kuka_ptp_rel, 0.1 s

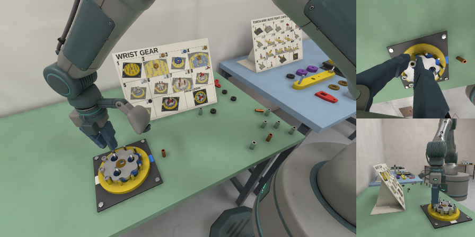R joints -32 48 83 -1 51 -101, 568 337 87, -2 -2 -100, -73 -68 3, 15. Torso joints 230. Camera 175 368 499, 57 -45 -69, -65 -76 -4

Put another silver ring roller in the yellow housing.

PTP_REL {A1 0.00, A2 0.17, A3 0.02, A4 0.00, A5 -0.19, A6 0.00}
GRIP(8.7)
